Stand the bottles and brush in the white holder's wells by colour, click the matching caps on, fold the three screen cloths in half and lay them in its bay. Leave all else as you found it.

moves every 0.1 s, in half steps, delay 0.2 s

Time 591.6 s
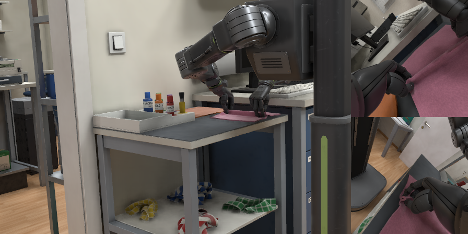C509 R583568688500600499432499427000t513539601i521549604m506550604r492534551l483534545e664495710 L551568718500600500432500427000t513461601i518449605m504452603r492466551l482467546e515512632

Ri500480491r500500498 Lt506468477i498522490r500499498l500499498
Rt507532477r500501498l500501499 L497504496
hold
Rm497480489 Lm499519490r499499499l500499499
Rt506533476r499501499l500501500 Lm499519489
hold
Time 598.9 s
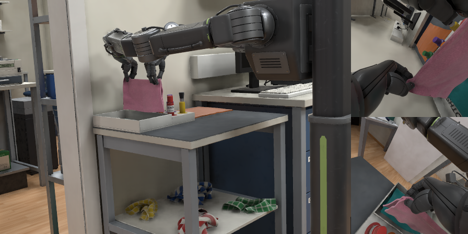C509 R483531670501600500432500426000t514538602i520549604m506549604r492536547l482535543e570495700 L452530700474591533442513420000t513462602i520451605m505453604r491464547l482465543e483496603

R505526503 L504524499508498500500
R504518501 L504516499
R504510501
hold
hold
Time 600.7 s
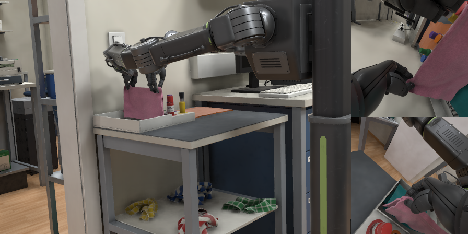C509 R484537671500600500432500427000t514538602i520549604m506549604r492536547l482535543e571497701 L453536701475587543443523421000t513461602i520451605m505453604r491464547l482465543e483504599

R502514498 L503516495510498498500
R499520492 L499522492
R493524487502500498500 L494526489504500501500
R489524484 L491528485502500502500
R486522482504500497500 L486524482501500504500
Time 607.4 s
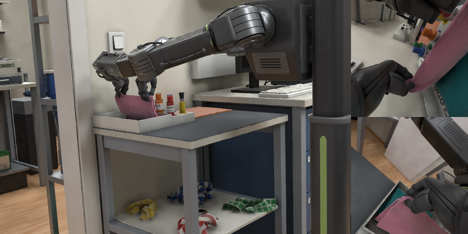C509 R476542663503600503432504427000t514538602i520549604m506549604r492536547l482535543e562497691 L445541692476586546443526422000t513461602i520451605m505453604r491464547l482465543e481507593

R517468513498500502500 L517466513
R519472517 L519468517500500498500
R522476520496500503500 L522472520
R524478520 L524476522500500498500
R524484522496500503500 L525480524500500498500
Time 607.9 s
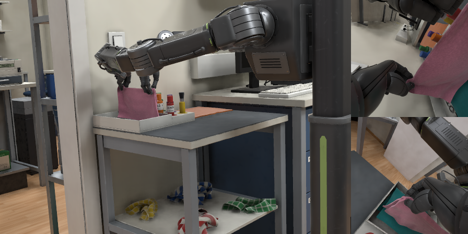C509 R479536666501600502432502427000t514538602i520549604m506549604r492536547l482535543e566494696 L448535695477586545444526421000t513461602i520451605m505453604r491464547l482465543e481504595

R522488520 L525486524
R520494519 L524494522
R517500517498500502500 L522500520
R517504513 L521502516
R514506510 L517504513
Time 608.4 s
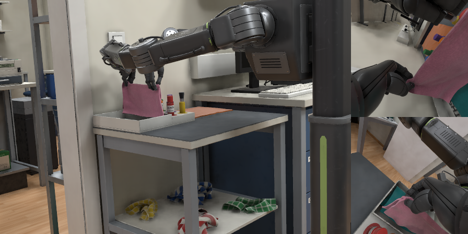C509 R482534670500600500432500427000t514538602i520549604m506549604r492536547l482535543e570494700 L452532700478587545444526421000t513461602i520451605m505453604r491464547l482465543e482503598

R512504508 L514504510
R509504502 L511502506
R506502501
L506500501
hold
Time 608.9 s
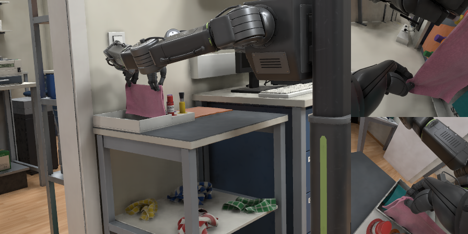C509 R484535672499600500432499427000t514538602i520549604m506549604r492536547l482535543e572495702 L454533702478587545444526421000t513461602i520451605m505453604r491464547l482465543e483503599

hold
L502498500
hold
hold
hold
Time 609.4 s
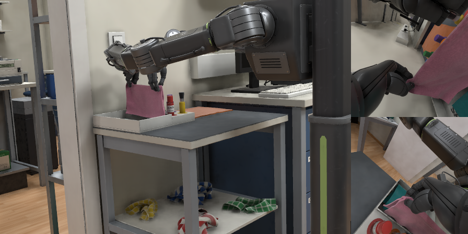C509 R484535672499600500432500427000t514538602i520549604m506549604r492536547l482535543e572495702 L454534702478587545444526421000t513461602i520451605m505453604r491464547l482465543e483503600

hold
hold
R506498501
hold
hold
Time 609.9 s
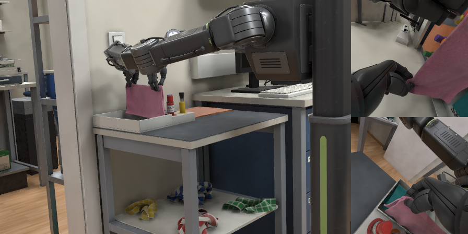C509 R484535672499600500432500427000t514538602i520549604m506549604r492536547l482535543e572495702 L454533702478587545444526421000t513461602i520451605m505453604r491464547l482465543e483503600

hold
hold
hold
hold
hold
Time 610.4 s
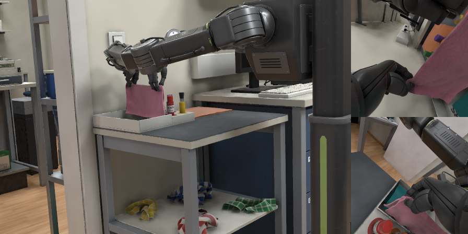C509 R484535672499600500432500427000t514538602i520549604m506549604r492536547l482535543e572495702 L454533702478587545444526421000t513461602i520451605m505453604r491464547l482465543e483503600

hold
hold
R504500499 L504500501
R504502499 L506502501502500500500
R504506499500500498500 L509508504506500499500
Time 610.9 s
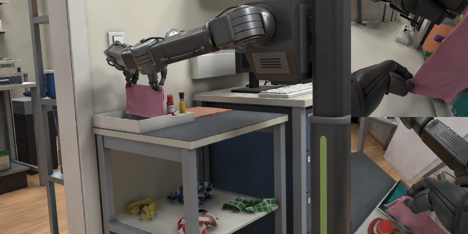C509 R484535672499600500432500427000t514538602i520549604m506549604r492536547l482535543e572495702 L454534702478587545444526421000t513461602i520451605m505453604r491464547l482465543e483503600

R504510499 L511512504507500497500
R502514498 L509518502510500498500
R499516494 L504520497510500498500
R494514489502500500500 L496518489
R491510483 L488512482e498504490
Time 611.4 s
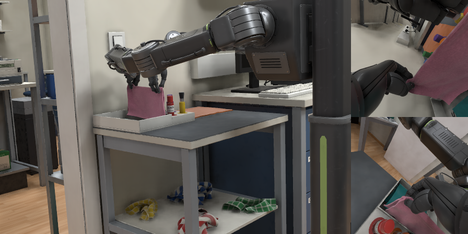C509 R484538672500600500432500427000t514538602i520549604m506549604r492536547l482535543e572496702 L455537703479585549444531423000t513461602i520451605m505453604r491464547l482465543e484507599

R488508482502500498500 L483506477
R486508480502500498500 L481504475502500502500
R486508480 L481504475
R484508479502500500500 L481506477
R484506479502500500500e477492476 L481506475500498502500
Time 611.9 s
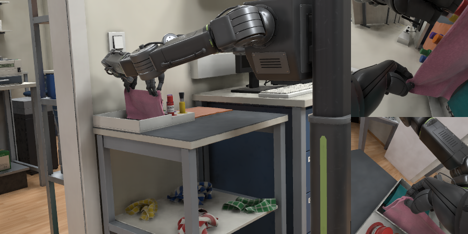C509 R481540669502600501432502427000t514538602i520549604m506549604r492536547l482535543e568497698 L452539699479583551444532424000t513461602i520451605m505453604r491464547l482465543e483508596

R484506479e475494474 L481508475498498502500
R484506479502500500500 L481508475499498504500
R484508479504500499500 L481508477
R486510480 L482510479499500504500
R486514480504500497500 L484514479496500503500
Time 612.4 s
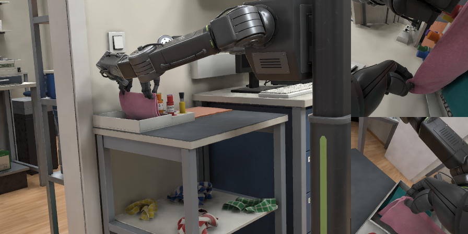C509 R477542665503600502432503427000t514538602i520549604m506549604r492536547l482535543e564496693 L447541694477583550444531423000t513461602i520451605m505453604r491464547l482465543e482509593

R486516480 L486516480496500503500
R486516480504500497500 L486516480494500503500
R488516480 L486516480495500505500
R488516480504500499500 L486516480495500505500
R488518482 L486518482495500505500
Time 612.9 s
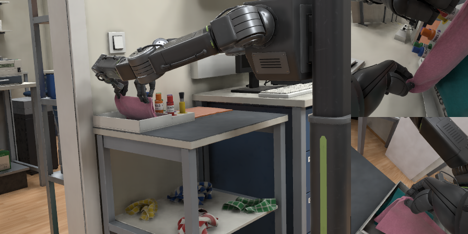C509 R474545661505600504432506427000t514538602i520549604m506549604r492536547l482535543e559497687 L443544690476584548444528422000t513461602i520451605m505453604r491464547l482465543e482509592

R489520484502500500500 L489520484495500505500
R489522486502500498500 L489522486493500505500
R491522485t506534476 L489524486493498505500
R491522483 L491524485493498505500
R491522485502500500500 L491524485493500505500
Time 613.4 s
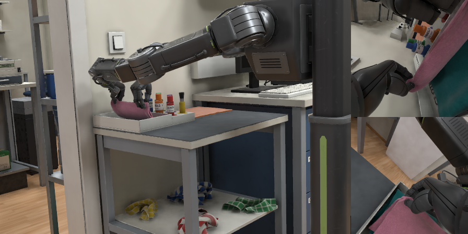C509 R471550658506600505432508427000t514538602i520549604m506549604r492536547l482535543e556499680 L440549686473585545443523421000t513461602i520451605m505453604r491464547l482465543e482510592

R491524485i496480490m498480488 L492524487491500508500
R493524487t506534475i496479490m498479488 L494526489491500508500
R496526491 L496526491491500508500
R499524492500500502500 L497528493491500508500t506466475
R501524494 L499526494491500506500
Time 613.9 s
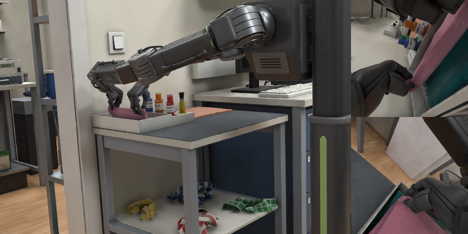C509 R468555655507600506432509427000t514538602i521549605m505548604r492536547l482535543e553501673 L437555684469586540442516420000t513461602i520451605m505453604r491464547l482465543e482511592

R501522494 L499522496491500506500
R501518496 L501518496493500505500
R501514496498500502500 L501514496495500505500
R503510495 L501512496494498503500
R503508495 L502508498496498503500
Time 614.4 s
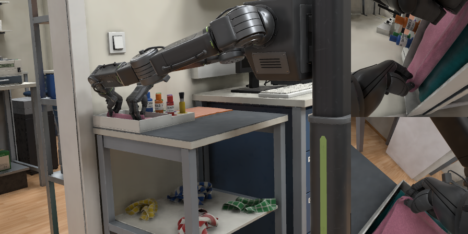C509 R467560654506600505432508427000t514538602i521549605m505548605r492536547l482535543e552503668 L436560683466587535441509420000t513461602i520451605m505453604r491464547l482465543e483511594

hold
R506500499
hold
hold
L504498499
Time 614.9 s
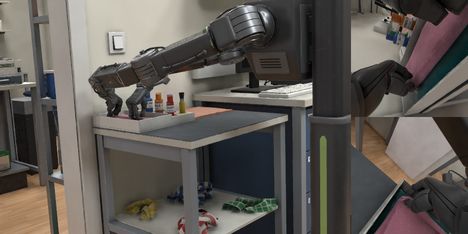C509 R467561653505600505432507427000t514538602i521549605m505548605r492536547l482535543e552503667 L436561682465587533442507419000t513461602i519451605m505453604r491464547l482465543e483511595

hold
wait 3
R508496500
hold
hold
R508498499
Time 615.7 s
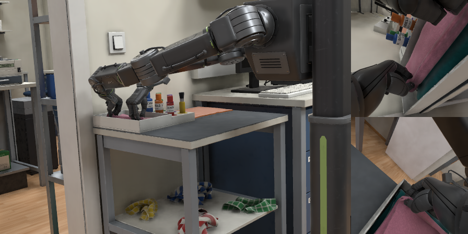C509 R467561654505600505432507427000t514538602i521549605m505548605r492536547l482535543e552503668 L436561682465587533442507419000t513461602i519451605m505453604r491464547l482465543e483511595

hold
hold
hold
R506496499t505532478i496481491m499481489r500500501 Lt505469479i497520491m499518490l500500501
Rt502517491i497489496m499489495r500500503l501499503 L504496499498500502500t502483491i498512495m500510495r500500501l501501502
R506494501498500502500t499497500i499499499m500499499r500498507l501497504 Lt500503501i500502500m500499500r500501505l501501504
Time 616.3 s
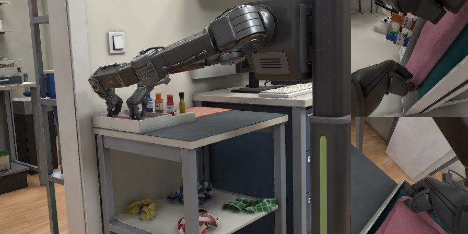C509 R467561654505600505432507427000t514538602i520549605m505548605r492536547l482535543e552504669 L436561682465587533442507419000t513461602i519451605m505453604r491464547l482465543e483511594

R508494500t499490502i501501500m501502500r500499504l500499504 L504494501t500510502i501499500m500497501r500502508l501502506
R509494502t499486502i501505500m502506500l500499502 L506496501498500502500t499515502i500495500m500492501
Ri501503500m501504500r500500502l500500501 L506496501t498511502i500498500m500496500
R507494503498502502500t500489501i500507500m501507501l500500501 L506496501t499512501i500493500m500493500
Rt500497500i500503500m500503500 L506494499498500500500t500503500i500497500m500498500r500500501l500500501
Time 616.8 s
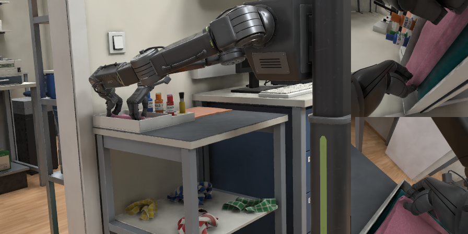C509 R468561654504600504432506427011t512528604i520552605m505552605r492535552l482533547e553504671 L436561683464587533442506419011t513472604i520449605m505448605r492466554l482467549e483511594

Rt501496500i500505500m500505500r500500502l500500501 Lt500504500i500494500m500495500
R508496500498500502500l500500501 L506496501496500503500
Rt500498500l500500501
R506496501498500502500i500502500r500499501l500500501 L504496499
R506492501t500499500 L504490499498500500500m500499500
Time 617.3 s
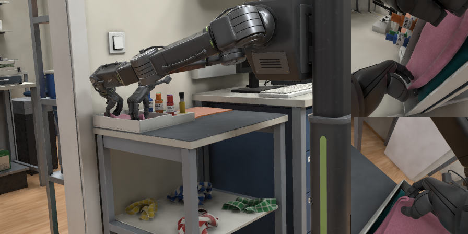C509 R468560654503600503432505427025t513520604i520558605m506558605r492534555l482533549e554504674 L436560683463587531442504419025t512480605i520442605m505442605r492466556l482467550e483511594

R506486499t500498500i500502500m500502500 L504484497t500502500i500498500m500498500
R506476499 L506474499496500501500
R506466499498500502500t500497500i500503500m500503500 L509466496494500499500
R510456500 L513456495493502497500t500503500i500497500m500497500e489470498
R514448501496500503500t500497500i500503500m500503500e510478533 L517448495493502495500i500498500m500498500
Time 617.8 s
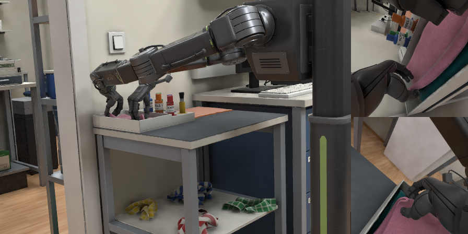C509 R468558654502600503432504427029t513519604i520560605m506560605r492534556l482533549e555503676 L437558683462588530442502419029t512482605i520440605m505440605r492466556l482467550e482509594

R518444501t500497500i500503500m500503500e513472536 L521442494493502495500t500504500i500497500m500496500
R520442500t500497500 L525440493491500494500t500502500m500499500
R524444500498500500500t500497500i500503500m500503500 L527444493490502492500t501503500i500497500m500497500
R526448499t500497500 L529446493492502491500i500498500
R525452501498500500500t500497500i500502500m500503500 L528454495494502491500t500503500i500497500m500497500
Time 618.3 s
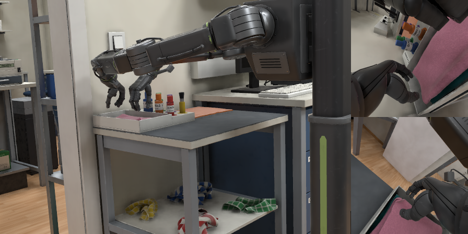C509 R470547654501600502432502427037t512515604i520564605m506564605r492534556l482533549e558498684 L440547681466590525441500419036t512485605i520436605m505436605r492466556l482467550e480502591

R525460501t500497500i500502500 L528460495495502493500t500502500
R520466500 L522466496495500493500t500502500i500498500m500498500
R518472501 L519472494495500495500t500502500i500498500
R514478499 L516478497m500499500
R510484500498500500500 L512484498
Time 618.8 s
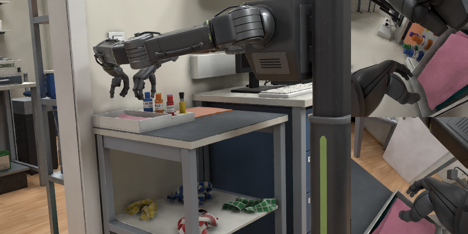C509 R474539654501600501432501427044t512511604i520567605m506567605r492534556l482533549e561495690 L445539680471593521440500420042t513488605i520433605m505433605r492466556l482467550e478498590

L508490499500500498500
hold
hold
hold
hold
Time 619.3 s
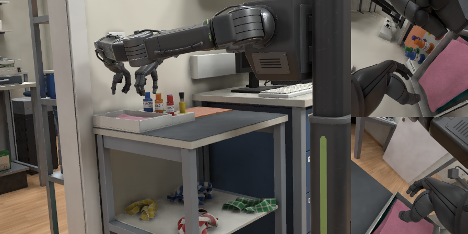C509 R475537654501600500432500427044t512511604i520567605m506568605r492534556l482533549e562494691 L446537680473594520440500420045t513489605i520432605m505432605r492466556l482467550e478498589

hold
R502498500
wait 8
R507496505i500501500m500501500
R512492512t500499500i500502500m500502500
R521486523500500502500
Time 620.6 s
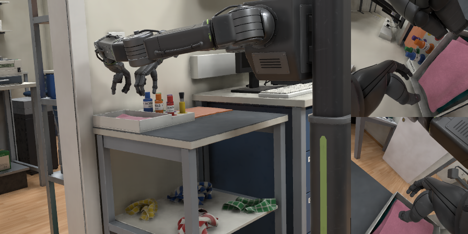C509 R475536654501600500432500427044t512511604i520568605m506568605r492534556l482533549e562494691 L446537680473594520440500420045t513489605i520432605m505432605r492466556l482467550e478498589

R528480531t500498500i500502500m500502500
R539474546e532488541
R549470556t500498500i500502500m499502500e539488548
R557474567e551490554
R562480572e557494554
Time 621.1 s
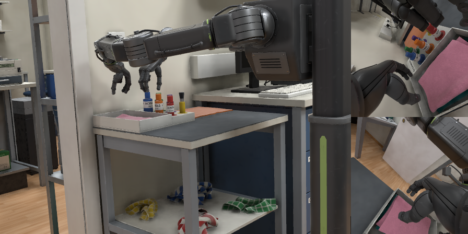C509 R481533662499600500432500427049t512509604i520570605m506570605r492534556l482533549e567492698 L446537680473594520440500420045t513489605i520432605m505432605r492466556l482467550e478498589

R563488576
R566494579t501499500
R566498579
R566500579t500499500i500501500m500501500
R566500579t500499500
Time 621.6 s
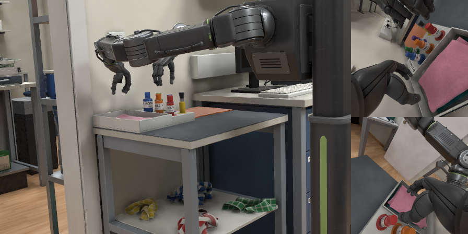C509 R493530677499600500432500427051t513508604i520571605m505571605r492534556l482533549e581492709 L446537680473594520440500420045t513489605i520432605m505432605r492466556l482467550e478498589

R564500580500502500500t500499500e561502533
R564498580e565500531
R566500579t500499500i500501500e562500527
R565500577m500501500e561502523
R565500577500502498500t500499500
